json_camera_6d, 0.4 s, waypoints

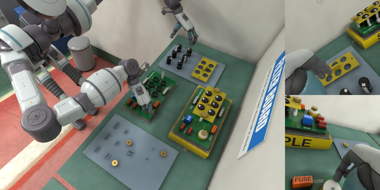R 18 67 1021, 11 56 82, 37 74 -56, 19, tips 24 31 134, 25 83 136, 9 56 79. L 252 -353 1182, -2 59 81, -84 -45 31, 119, tips 21 14 152, 30 -130 154, 6 -130 154. Base. Camera 1721, 2 -58 -81
{"right": {"position": [0.018, 0.067, 1.021], "rotation": [0.921, -0.368, 0.124, 0.372, 0.741, -0.559], "gripper": 0.019, "thumb": [0.024, 0.031, 0.134], "index": [0.025, 0.083, 0.136], "middle": [0.009, 0.056, 0.079]}, "left": {"position": [0.252, -0.353, 1.182], "rotation": [-0.542, 0.672, -0.504, -0.840, -0.448, 0.306], "gripper": 0.119, "thumb": [0.021, 0.014, 0.152], "index": [0.030, -0.130, 0.154], "middle": [0.006, -0.130, 0.154]}, "base": [0.000, 0.000, 0.000]}

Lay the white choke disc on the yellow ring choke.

{"right": {"position": [0.017, 0.073, 1.030], "rotation": [0.921, -0.368, 0.124, 0.372, 0.741, -0.559], "gripper": 0.003, "thumb": [0.024, 0.038, 0.131], "index": [0.027, 0.074, 0.132], "middle": [0.009, 0.056, 0.079]}, "left": {"position": [0.252, -0.353, 1.182], "rotation": [-0.543, 0.672, -0.504, -0.840, -0.448, 0.306], "gripper": 0.119, "thumb": [0.021, 0.014, 0.152], "index": [0.030, -0.130, 0.154], "middle": [0.006, -0.130, 0.154]}, "base": [0.000, 0.000, 0.000]}
